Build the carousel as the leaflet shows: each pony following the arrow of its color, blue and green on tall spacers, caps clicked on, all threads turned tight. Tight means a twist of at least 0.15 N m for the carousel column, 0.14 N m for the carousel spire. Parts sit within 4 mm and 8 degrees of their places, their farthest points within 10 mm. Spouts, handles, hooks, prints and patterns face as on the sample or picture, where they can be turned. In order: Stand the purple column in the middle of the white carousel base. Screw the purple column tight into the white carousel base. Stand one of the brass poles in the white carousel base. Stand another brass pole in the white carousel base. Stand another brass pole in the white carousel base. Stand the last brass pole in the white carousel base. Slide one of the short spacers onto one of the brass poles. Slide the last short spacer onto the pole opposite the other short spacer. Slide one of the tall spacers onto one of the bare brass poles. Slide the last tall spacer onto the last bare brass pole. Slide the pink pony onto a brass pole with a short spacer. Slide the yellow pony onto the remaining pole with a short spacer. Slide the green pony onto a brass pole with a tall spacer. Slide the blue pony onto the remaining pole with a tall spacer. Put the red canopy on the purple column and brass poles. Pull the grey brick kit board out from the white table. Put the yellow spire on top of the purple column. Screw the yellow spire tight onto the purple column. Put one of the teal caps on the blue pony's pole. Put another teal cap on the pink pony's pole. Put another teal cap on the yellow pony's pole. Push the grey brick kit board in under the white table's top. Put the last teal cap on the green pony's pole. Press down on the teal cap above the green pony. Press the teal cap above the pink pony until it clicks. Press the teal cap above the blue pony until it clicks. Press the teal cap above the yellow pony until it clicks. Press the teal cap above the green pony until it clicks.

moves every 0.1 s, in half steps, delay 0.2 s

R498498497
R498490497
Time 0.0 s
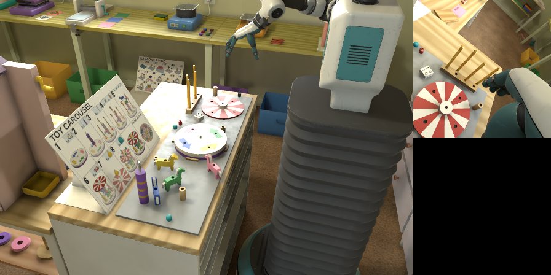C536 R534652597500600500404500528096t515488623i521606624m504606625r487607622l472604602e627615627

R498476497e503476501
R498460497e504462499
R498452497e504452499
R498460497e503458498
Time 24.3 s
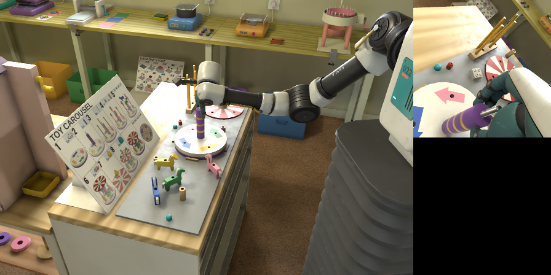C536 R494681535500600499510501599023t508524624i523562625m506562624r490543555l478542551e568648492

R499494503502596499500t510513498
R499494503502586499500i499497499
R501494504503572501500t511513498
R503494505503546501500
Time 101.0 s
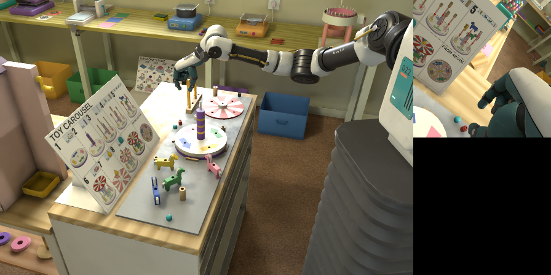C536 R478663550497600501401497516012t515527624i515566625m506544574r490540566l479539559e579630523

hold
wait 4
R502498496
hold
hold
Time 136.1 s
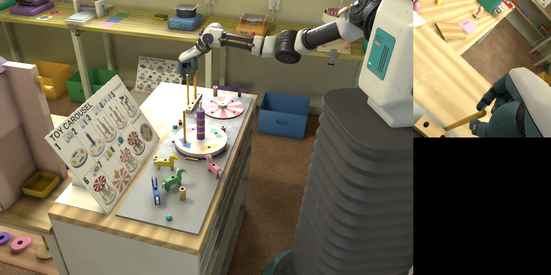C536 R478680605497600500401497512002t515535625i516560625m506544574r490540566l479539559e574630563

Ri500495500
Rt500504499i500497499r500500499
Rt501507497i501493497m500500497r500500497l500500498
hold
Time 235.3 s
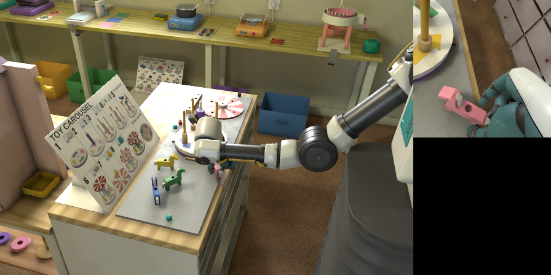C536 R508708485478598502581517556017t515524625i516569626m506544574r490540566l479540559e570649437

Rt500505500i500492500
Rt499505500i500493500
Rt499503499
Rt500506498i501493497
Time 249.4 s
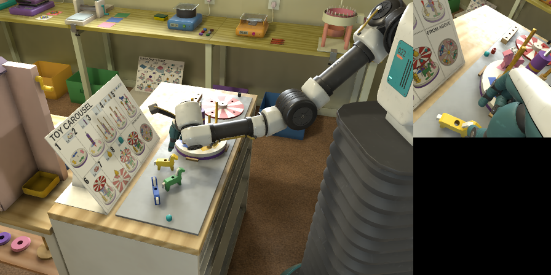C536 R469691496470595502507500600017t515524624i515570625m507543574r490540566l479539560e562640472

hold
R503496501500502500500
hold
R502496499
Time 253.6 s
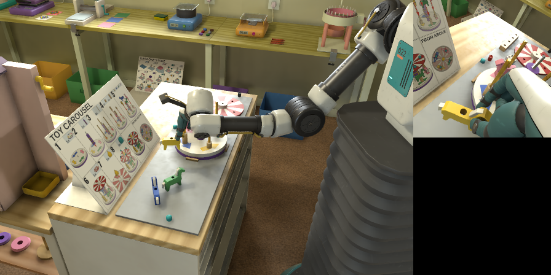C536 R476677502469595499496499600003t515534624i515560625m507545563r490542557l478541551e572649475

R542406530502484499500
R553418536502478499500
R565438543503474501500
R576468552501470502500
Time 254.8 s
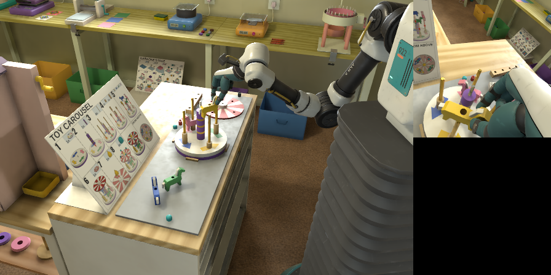C536 R506662522471595487454498589003t515534624i515560625m507545563r490543556l478541551e599662506

hold
hold
R503508501
R503518501499498503500
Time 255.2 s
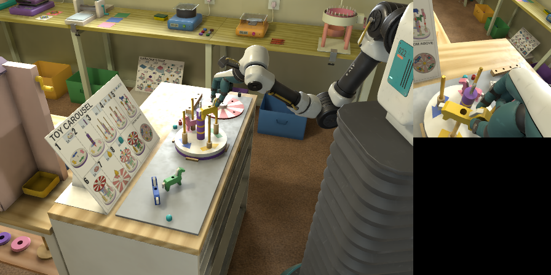C536 R506662522471595488455498589003t515534624i515560625m507545563r490543556l478541551e599662506

R503522498
R502520496499500503500
R501512497
hold
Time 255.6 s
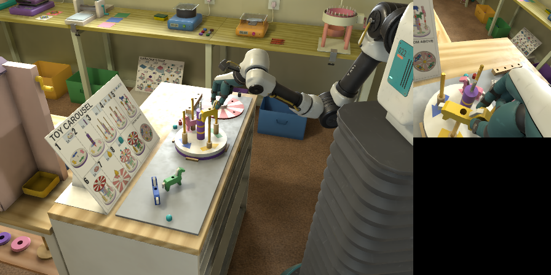C536 R506666522470594487454497589003t515534624i515560625m507545563r490543556l478541551e602663507

hold
hold
hold
R501516497
R501538497
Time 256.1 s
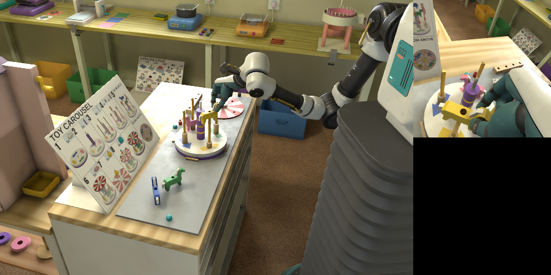C536 R506667522469594487454497589003t515534624i515560625m507545563r490543556l478541551e603663507

R501560497
R501572497
R501580497
R501576497
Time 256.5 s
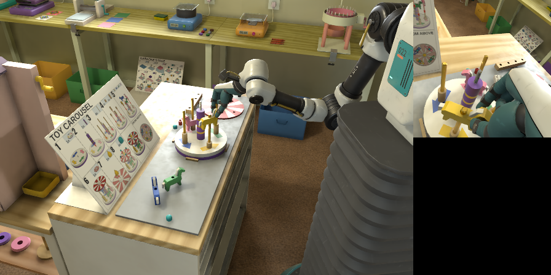C536 R506677522469594487454497589003t515534624i515560625m507545563r490543556l478541551e608664505

R501562497
R501544497
R502524499
hold
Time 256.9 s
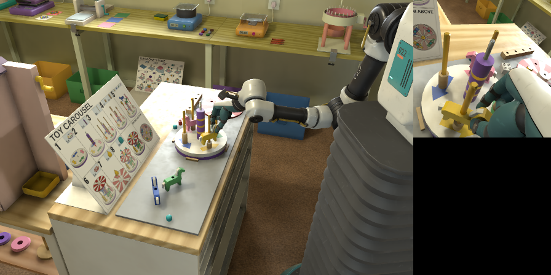C536 R506692522469594487454497589003t515534624i515560625m507545563r490543556l478541551e611665503

hold
hold
R501496497
hold
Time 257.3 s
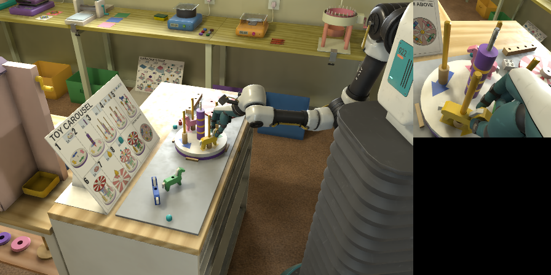C536 R506694522469594487454497589003t515534624i515560625m507545563r490543556l478541551e612665503

R499496496
hold
hold
hold
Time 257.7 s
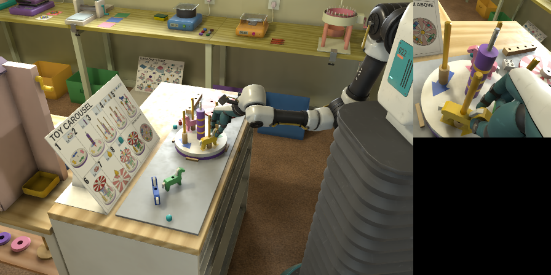C536 R506694522469594487454497589003t515534624i515560625m507545563r490543556l478541551e612665503

Rt501507498i501492498
Rt501500500i500499500
Rt500498500i500502500
Rt500496500i500504500
Rt500493500i500508500m500500502r500499502l500499502
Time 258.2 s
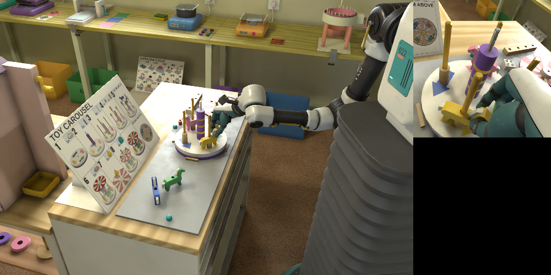C536 R506694522469594487454497589006t516532625i515561626m507545563r490543556l478541551e612665503

Rt500493500i500507500m500497504r500500504l501497503
Ri500504500m500500505r500499503l500498505
Rt500498500m499500506r500498506l500499503
Ri500499500m499500506r500498505l500500502
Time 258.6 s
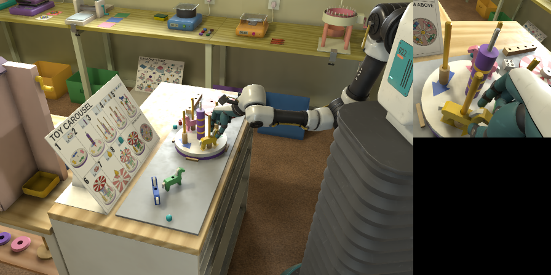C536 R506694522469594487454497589015t515525624i515569626m507543566r490543559l479539554e612665503

Rm500500506r500500503l501500502
R499490498m500499503r500500502
R499474498m500500502r500500502l501500502
R501462497l500500502
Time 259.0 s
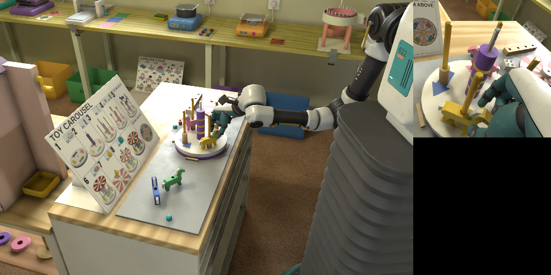C536 R506694522469594487454497589016t515525624i515568626m506543573r490541564l479539557e612665503

R502462499
R502472499
R499484498l500500501
hold
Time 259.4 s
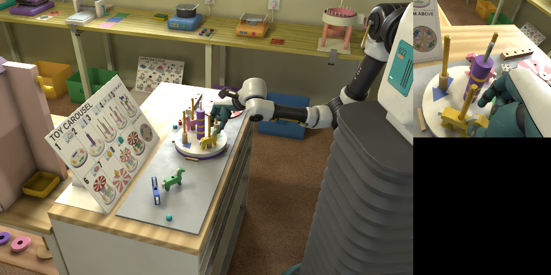C536 R506687522469594487454497589016t515525624i516568626m506543574r490541566l479539559e610665504

hold
R502498499
R502486499t500499500i500501500
R502464499
R494438494499500498500
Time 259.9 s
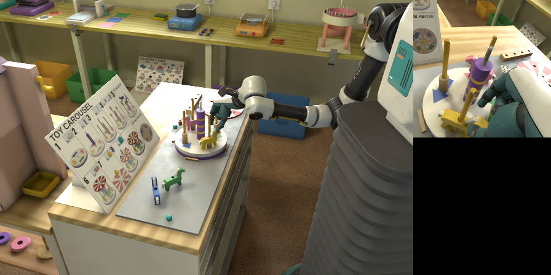C536 R506687522469594487454497589016t515525624i516568626m506543574r490541566l478539560e610665504

R485418488
R463422477498496494500
R433448458498492489500
R411474446498492487500
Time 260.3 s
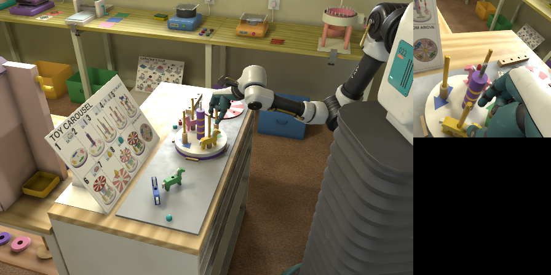C536 R504673521470594486454498589017t515524624i516569626m506543574r490541566l478539560e600663502

R404488439497492485500
R409494436497490485500
R417496430497490485500
R429502420497490485500
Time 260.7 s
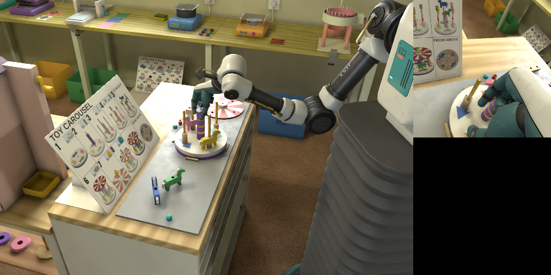C536 R486669510481597483449505586017t515524624i516569626m506543574r490541566l478539560e578655489

R442510409496490486500
R466528410497490488500
R495552417499492491500
R514570431498496494500
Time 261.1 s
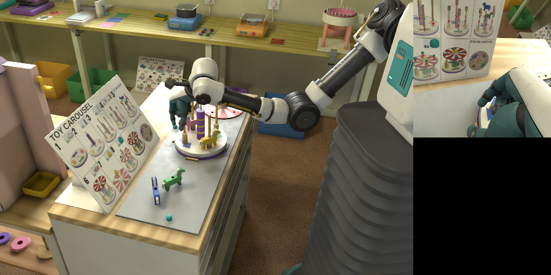C536 R472671493493598479444514582017t515524624i516569626m506543574r490541566l478539560e566645477

R521578442498498497500
R517568460499498498500
R513556477
R506534491
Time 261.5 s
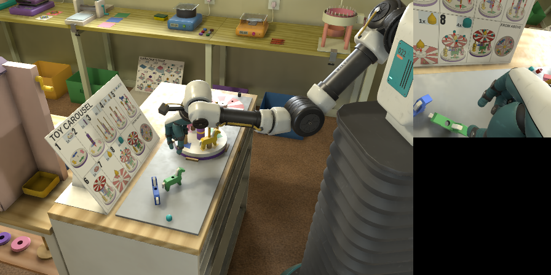C536 R474686479499597478442517580017t515524624i516569626m506543574r490541566l478539560e570647470

R503516498
hold
hold
hold
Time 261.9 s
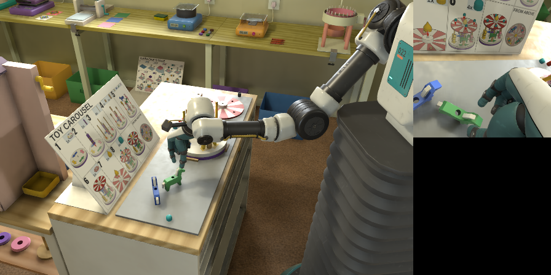C536 R475693477499597478442517579017t515524624i516569626m506543574r490541566l478539560e571647470

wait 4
R504516499
R504536499
R504546499
R502538499
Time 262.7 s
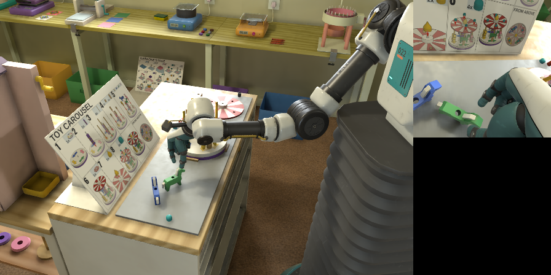C536 R475696477499597478442518579017t515524624i516569626m506543574r490541566l478539560e571648470

R502522499
hold
R502496499
hold
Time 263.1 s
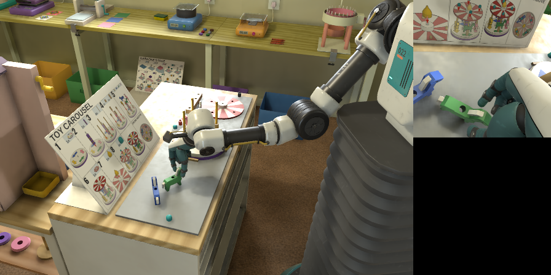C536 R475703478499597478442518579017t515524624i516569626m506543574r490541566l478539560e571648471

Rt500506500i500494500
hold
Ri500493500
Rt500505500i500493500
Rt500504500i500493500
